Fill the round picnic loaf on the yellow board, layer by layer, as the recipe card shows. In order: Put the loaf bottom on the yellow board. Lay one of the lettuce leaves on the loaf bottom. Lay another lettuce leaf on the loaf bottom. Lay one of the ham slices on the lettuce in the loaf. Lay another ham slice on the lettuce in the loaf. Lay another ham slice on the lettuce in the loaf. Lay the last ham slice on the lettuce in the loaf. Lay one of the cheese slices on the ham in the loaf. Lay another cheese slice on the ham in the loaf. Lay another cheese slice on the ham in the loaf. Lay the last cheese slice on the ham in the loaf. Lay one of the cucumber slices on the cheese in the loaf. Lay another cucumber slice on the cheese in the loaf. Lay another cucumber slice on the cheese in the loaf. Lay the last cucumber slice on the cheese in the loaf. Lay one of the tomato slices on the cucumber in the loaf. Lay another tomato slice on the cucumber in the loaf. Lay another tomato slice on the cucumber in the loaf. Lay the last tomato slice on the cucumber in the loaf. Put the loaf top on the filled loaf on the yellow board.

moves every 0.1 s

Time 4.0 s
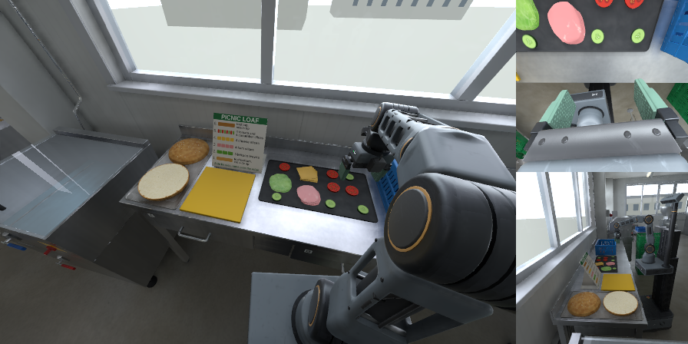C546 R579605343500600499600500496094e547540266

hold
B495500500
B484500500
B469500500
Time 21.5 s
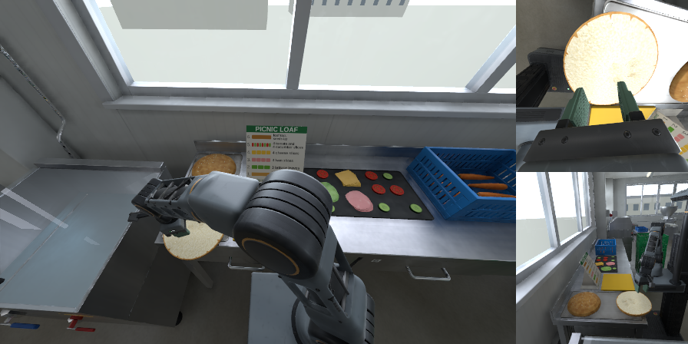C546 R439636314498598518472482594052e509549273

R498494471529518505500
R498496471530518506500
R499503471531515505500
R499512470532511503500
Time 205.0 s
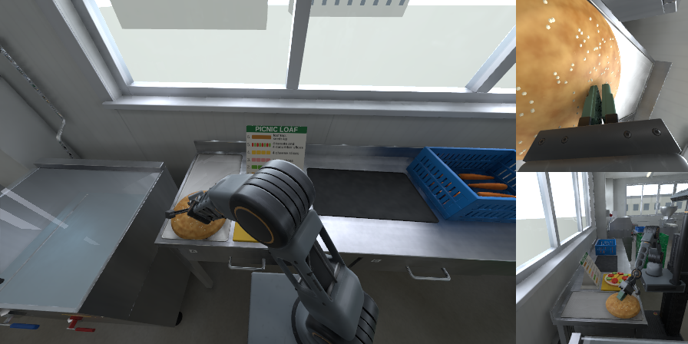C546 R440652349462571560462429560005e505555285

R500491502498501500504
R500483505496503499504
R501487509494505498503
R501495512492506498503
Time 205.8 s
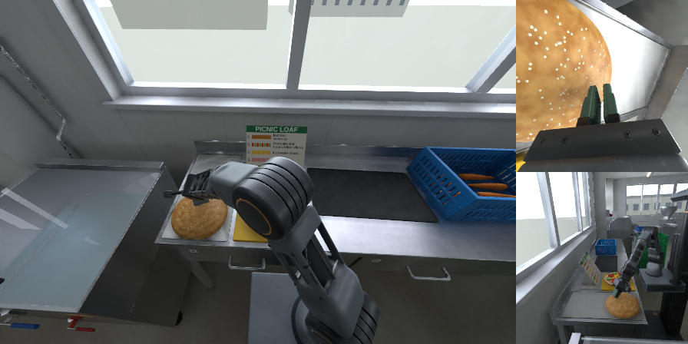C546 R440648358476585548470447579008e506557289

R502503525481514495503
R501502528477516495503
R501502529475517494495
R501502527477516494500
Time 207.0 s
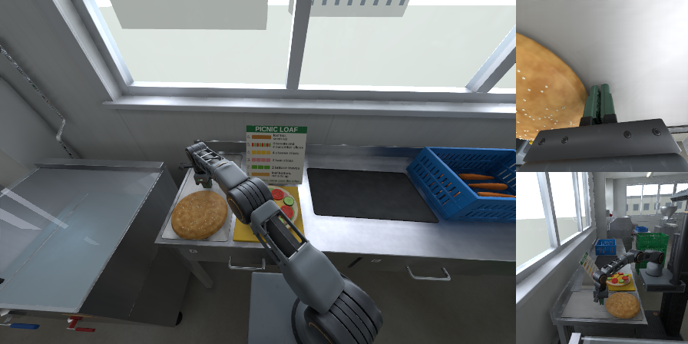C546 R441662378500600497504503600003e495597315

hold
hold
hold
R500502500
R500505500
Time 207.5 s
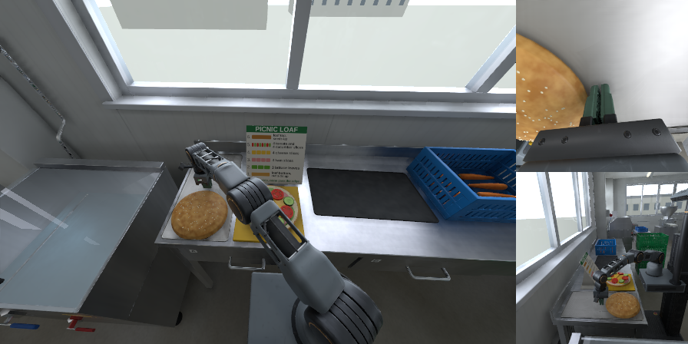C546 R441662378500600498504502600003e495598316

R500507500
R500506500
R501504500
R501504500
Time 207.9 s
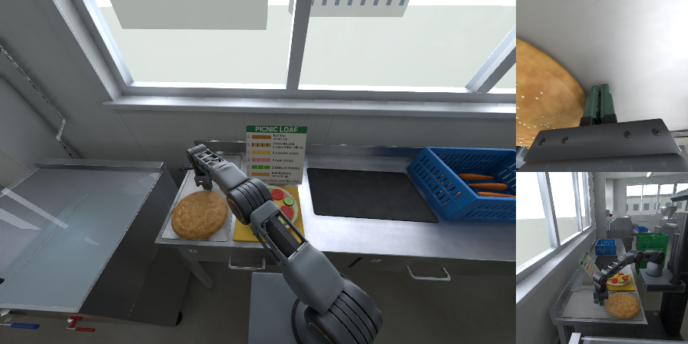C546 R441664378500600498504502600003e494598316

R501505500
hold
hold
R500505500499500500513
hold
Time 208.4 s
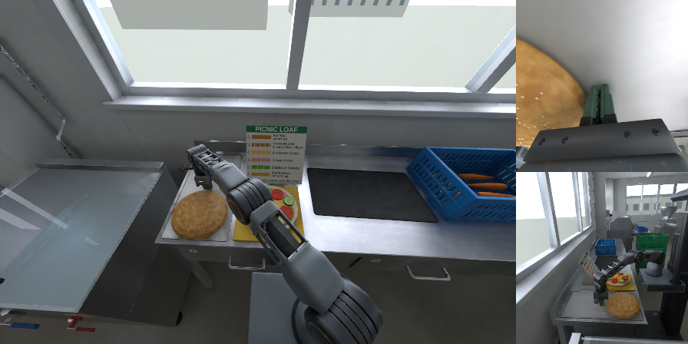C546 R440664378500600498504502600003e494599316

hold
hold
hold
R501504500
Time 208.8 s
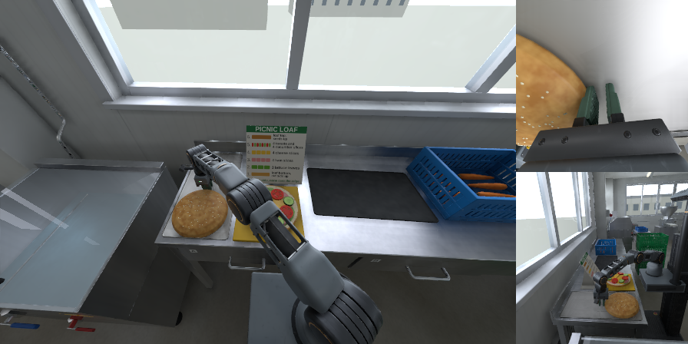C546 R440664378500600498504502600015e494599316

R501505500
hold
R501505499499500500513
R501505496
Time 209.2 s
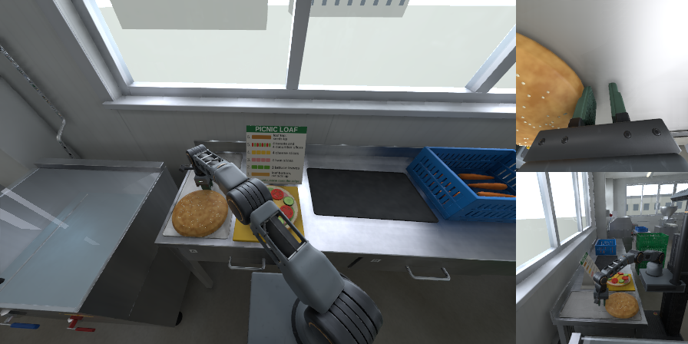C546 R440664378500600498504502600024e494598316

R500505493499500500517
R500505491
R500505492499500500517
R500505491
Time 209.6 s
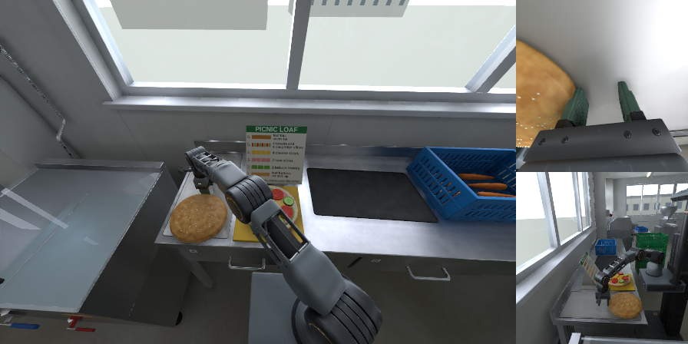C546 R440664375500600499504501600049e494594314

R500505492499500500517
R500505491
R500505492498500500517
R500505491
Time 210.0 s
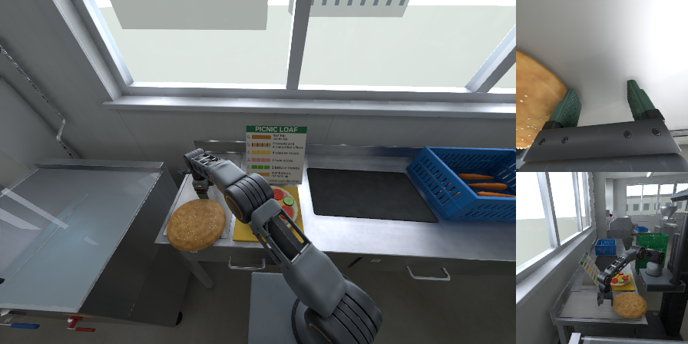C546 R440664372500600499504501600078e494590313

R500506492499500500517
R500505492
R500505492
R499505491
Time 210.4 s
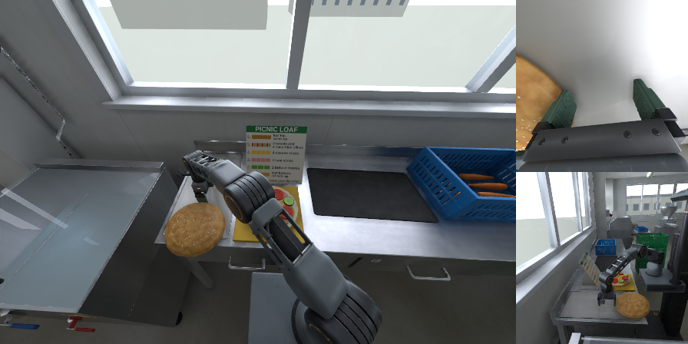C546 R440664369500600499504501600091e495587310

R499505491
hold
hold
R500491499
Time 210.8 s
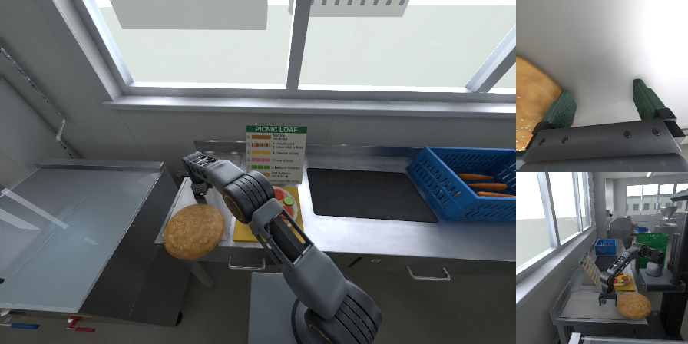C546 R440664368500600499504501600091e495586310

R500481498
R500468498499500501500
R501461496
R500458486
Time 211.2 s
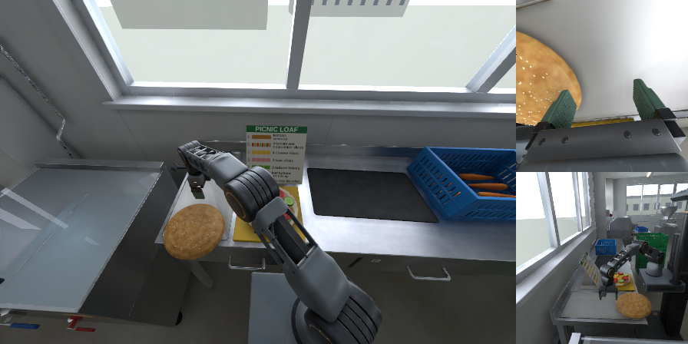C546 R440649366500600498504502600091e497580308

R499461474500500500479
R498467464503500500500
R498476459506500499500
R498485457510500499500
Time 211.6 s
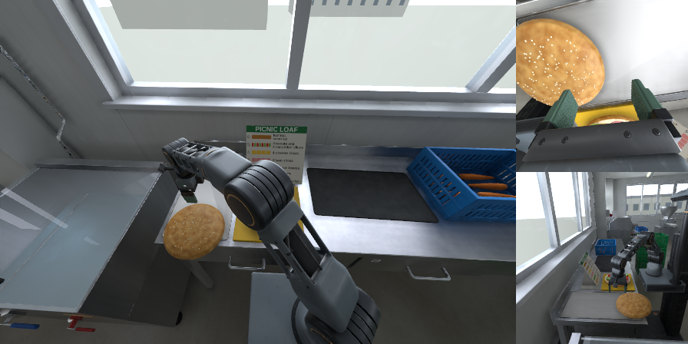C546 R440636350500600505504495600081e501565296

R498492457514500499500
R498496457515500499500
R498497456515500499500
R498497456516500499500
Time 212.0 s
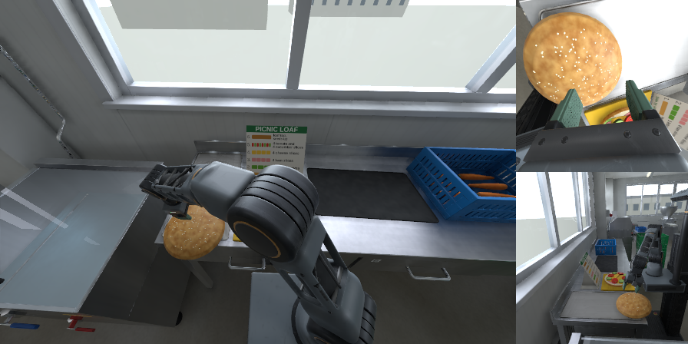C546 R439634331501596528504472596070e506553280

R498497456516500499500
R498497456516500500500
R498497456516500500500
R498499457516500499500
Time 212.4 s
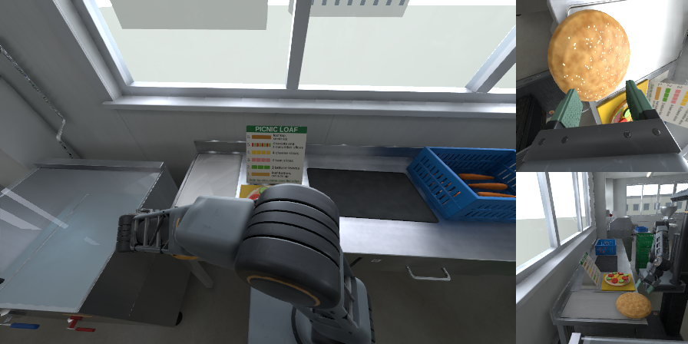C546 R438633311501586552503448586070e509548268

R498502458517500499500
R498509462520501499500
R498516466523501499500
R498523471524500499500
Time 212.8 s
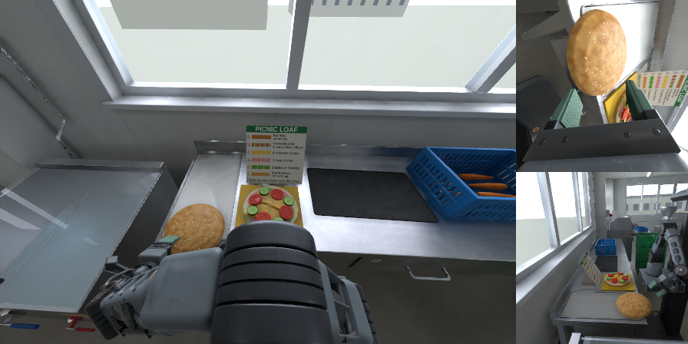C546 R437638295503564576503424564070e503551258

R499527475524500499500
R499528480524500499500
R499528485522500499500
R500528494518500499500
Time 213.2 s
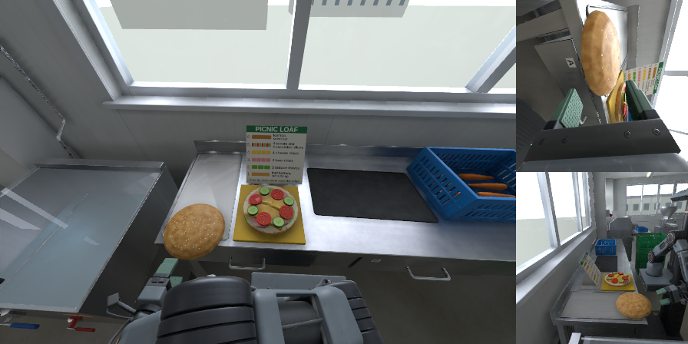C546 R437650287503534594501406534070e488563249

R501526503515500499500
R500522507511500500500
R500517506507500500500
R501509503504500500500
